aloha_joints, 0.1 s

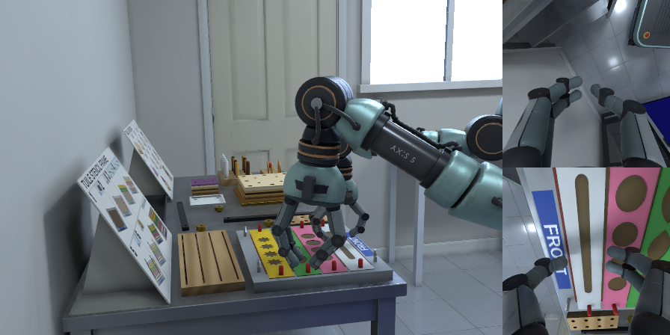R joints 35 -6 58 -6 -92 -26, 598 -183 45, 1 -1 -100, 87 49 0, 52, tips 0 -34 132, 12 36 136, -12 35 135. L joints 26 6 96 6 -114 0, 557 269 173, 13 0 -99, -99 0 -13, 12, tips 0 15 145, 12 -14 146, -12 -14 147. Torso joints 849. Base. Camera 372 934 450, 37 -91 -20, -93 -37 -3
[0.459, 0.100, 1.667, 0.106, -1.991, 0.009, 0.09, 0.000, 0.015, 0.145, 0.012, -0.014, 0.146, -0.012, -0.014, 0.147, 0.606, -0.109, 1.017, -0.096, -1.614, -0.459, 0.42, 0.000, -0.034, 0.132, 0.012, 0.036, 0.136, -0.012, 0.035, 0.135, 0.849, 0.000, 0.000, 0.000]

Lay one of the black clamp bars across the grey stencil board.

[0.457, 0.100, 1.670, 0.106, -1.992, 0.009, 0.09, 0.000, 0.015, 0.145, 0.012, -0.013, 0.146, -0.012, -0.014, 0.147, 0.611, -0.119, 1.162, -0.107, -1.766, -0.469, 0.42, 0.000, -0.035, 0.133, 0.012, 0.035, 0.135, -0.012, 0.035, 0.135, 0.849, 0.000, 0.000, 0.000]
